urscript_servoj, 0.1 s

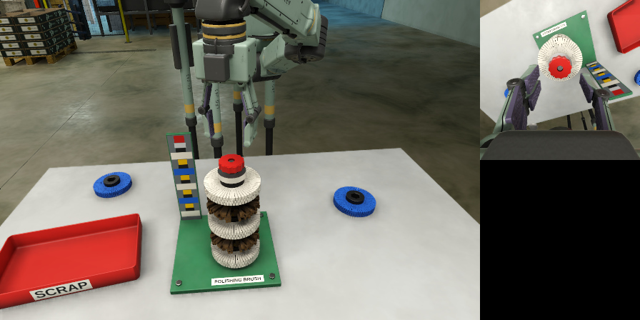R joints 16 112 76 52 80 114 160, 658 -428 328, 0 0 -100, -80 -60 0, 62. Torso joints 617. Base. Camera 1049 -675 563, -69 47 -54, 58 82 -3
servoj([0.2832, 1.9629, 1.3292, 0.9138, 1.3880, 1.9897, 2.7844])
rq_move(123)
set_torso([0.617])
set_base([0.000, 0.000, 0.0000])

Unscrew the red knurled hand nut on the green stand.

servoj([0.2463, 1.9292, 1.3269, 0.9937, 1.3872, 1.9599, 2.7740])
set_base([0.000, 0.000, -0.0001])
